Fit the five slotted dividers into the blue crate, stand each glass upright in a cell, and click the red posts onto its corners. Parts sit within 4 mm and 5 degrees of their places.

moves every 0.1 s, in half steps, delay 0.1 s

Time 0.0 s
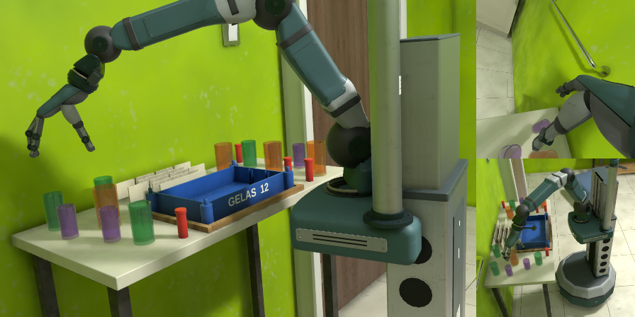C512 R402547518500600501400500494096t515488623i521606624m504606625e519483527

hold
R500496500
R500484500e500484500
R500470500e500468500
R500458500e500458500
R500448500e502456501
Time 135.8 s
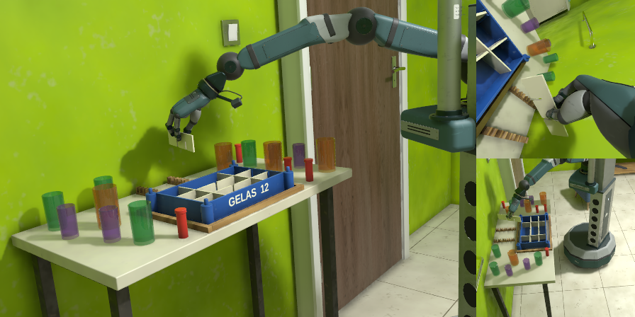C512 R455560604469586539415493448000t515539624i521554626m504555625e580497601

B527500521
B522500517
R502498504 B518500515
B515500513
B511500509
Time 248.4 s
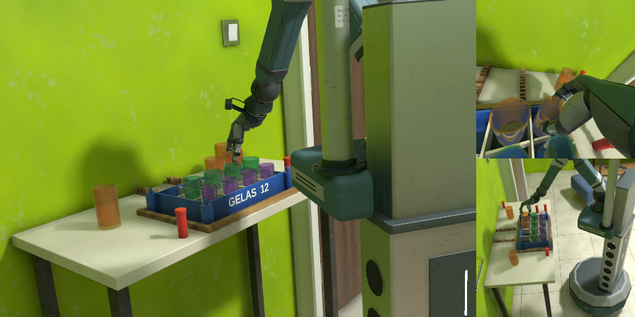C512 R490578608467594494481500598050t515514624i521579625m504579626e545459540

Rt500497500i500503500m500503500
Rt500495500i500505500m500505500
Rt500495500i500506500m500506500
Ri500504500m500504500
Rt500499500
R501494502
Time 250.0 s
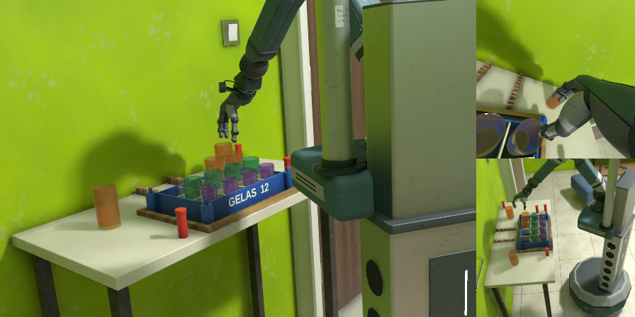C512 R487565622490599497456498590067t515506625i522588626m504588626e546460542

R489500541508474480500
R489500541508474480500
R489500541508474480500
R491500540508474480500
R490500538508472480500
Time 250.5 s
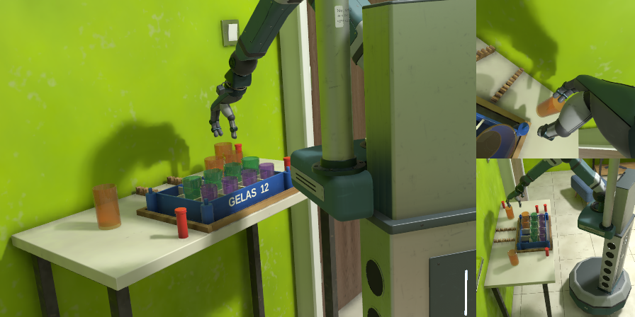C512 R485565633509600504436502576067t515506625i522588626m504588626e542466549

R490498538509472482500
R492500538507474483500
R492500538506474481500
R491500536506472481500
R490500534507472483500
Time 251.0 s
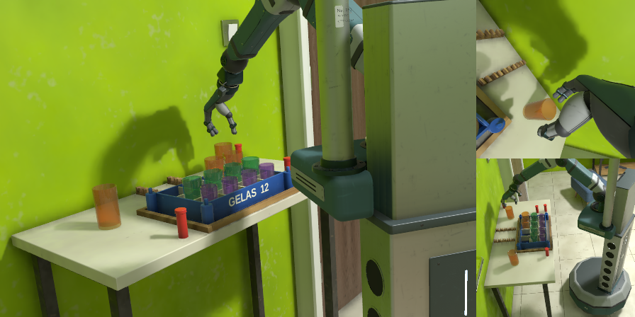C512 R483565644524596515419511558067t515506625i522588626m504588626e538474555

R494500528506478486500
R496504522506482490500
R497514513504490494500
R500522504
R500518500
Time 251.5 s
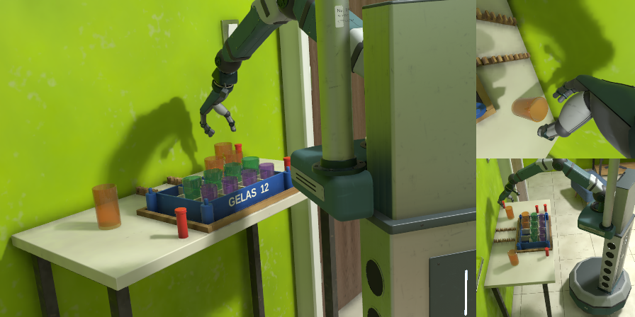C512 R481567650530592523412517545067t515506625i522588626m504588626e536480559

hold
hold
hold
hold
R501526497
R501548497
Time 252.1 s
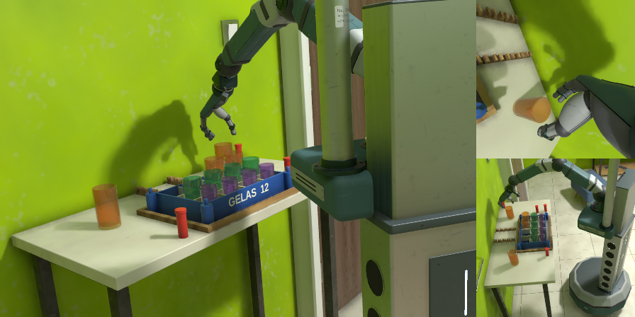C512 R481569650530592523412517545067t515506625i522588626m504588626e536480559

R499552498
R500542500
R500524500
hold
hold
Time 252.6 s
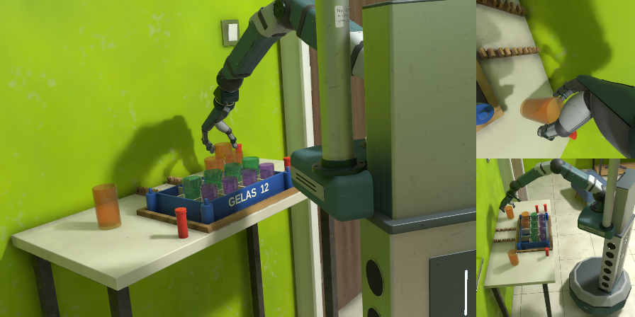C512 R481580649530592523412517545067t515506625i522588626m504588626e534484561

Rt500505500i500496500m500495500
hold
Ri500496500m500495500
Rt500504500i500495500m500495500
Rt500504500m500495500
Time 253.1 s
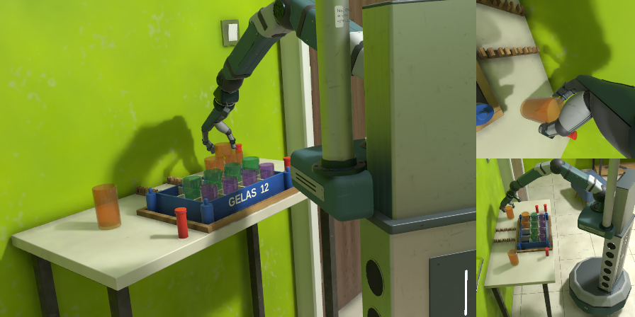C512 R481580649530592523412517545058t515510625i522584626m504583626e534484561

Rt500504500i500495500m500494500
Rt499500500i499500500m500499500
Rt500505499i499497499m500499499
Rt500511499i499494499m500497499
Rt501514498i500492499
Rt501513499m500495499
